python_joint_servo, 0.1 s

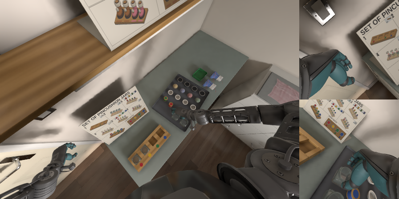R joints 44 78 -106 120 -12 -22 75, 302 -282 80, 0 0 -100, 83 55 0, 60, tips 15 9 125, 24 84 125, 7 84 125, -10 40 66. L joints -23 117 -41 138 -12 -45 134, 296 429 209, 0 2 -100, -96 -28 -1, 29, tips 15 -25 124, 24 -69 125, 6 -69 126, -10 -40 66. Torso joints 613. Base. Head -19 69. Camera 213 -18 871, 34 -12 -93, -33 -94 0
right.servo_j([0.760, 1.366, -1.845, 2.091, -0.216, -0.391, 1.314])
right.gripper.move(0.060)
right.move_thumb(0.015, 0.009, 0.125)
right.move_index(0.024, 0.084, 0.125)
right.move_middle(0.007, 0.084, 0.125)
right.move_ring(-0.010, 0.040, 0.066)
left.servo_j([-0.394, 2.050, -0.717, 2.410, -0.212, -0.778, 2.335])
left.gripper.move(0.029)
left.move_thumb(0.015, -0.025, 0.124)
left.move_index(0.024, -0.069, 0.125)
left.move_middle(0.006, -0.069, 0.126)
left.move_ring(-0.010, -0.040, 0.066)
torso.move(0.613)
base.move(0.000, 0.000, 0.000)
head.move(-0.335, 1.199)

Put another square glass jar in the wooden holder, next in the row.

right.servo_j([0.778, 1.334, -1.883, 2.055, -0.279, -0.389, 1.382])
right.move_thumb(0.015, 0.010, 0.125)
left.servo_j([-0.392, 2.053, -0.720, 2.412, -0.213, -0.777, 2.337])
left.move_index(0.023, -0.069, 0.126)
head.move(-0.334, 1.199)
